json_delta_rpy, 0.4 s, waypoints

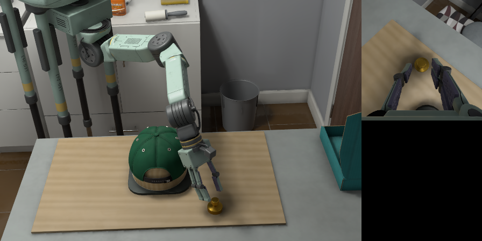R 968 -229 876, 49 -7 -87, -14 -99 0, 46. Base. Camera 1599 -1024 1898, -54 59 -60, 75 66 -4

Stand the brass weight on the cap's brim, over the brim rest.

{"arm": {"position": {"x": 15.1, "y": -2.2, "z": -26.6}, "rotation": {"roll": -0.5, "pitch": -0.1, "yaw": 0.0}}, "base": {"forward": 0.0, "left": 0.1, "turn_left": 0.0}}
